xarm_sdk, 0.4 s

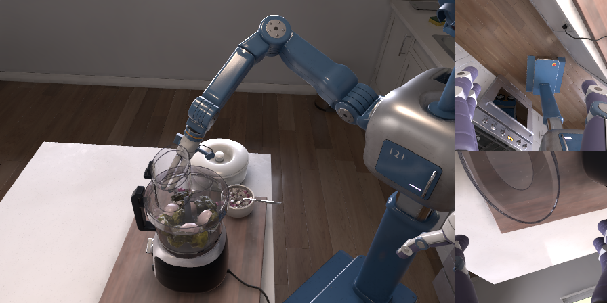R 568 -513 179, 39 -16 -91, 76 61 22, 126, tips 0 -86 138, 12 86 139, -12 86 139. L 547 224 471, 0 0 -100, 0 -100 0, 126, tips 0 75 145, 12 -74 147, -12 -74 147. Camera 1008 227 988, -51 -57 -65, -75 66 1
right.set_servo_cartesian([568.1, -513.0, 179.0, 166.4, 21.3, 123.7])
right.set_gripper_position(850)
right.move_thumb(0.0, -86.2, 138.0)
right.move_index(11.5, 86.0, 138.7)
right.move_middle(-11.5, 85.9, 138.6)
left.set_servo_cartesian([546.7, 224.4, 471.2, -180.0, 0.2, 0.0])
left.set_gripper_position(850)
left.move_thumb(0.0, 75.1, 145.4)
left.move_index(11.5, -74.1, 146.5)
left.move_middle(-11.5, -74.1, 146.5)

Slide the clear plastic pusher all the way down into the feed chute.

right.set_servo_cartesian([561.5, -501.9, 193.3, 162.5, 7.0, 113.1])
right.move_thumb(0.0, -87.4, 137.8)
right.move_index(11.5, 86.6, 139.2)
right.move_middle(-11.5, 86.5, 138.8)
left.set_servo_cartesian([546.5, 224.5, 471.4, -180.0, 0.1, 0.0])
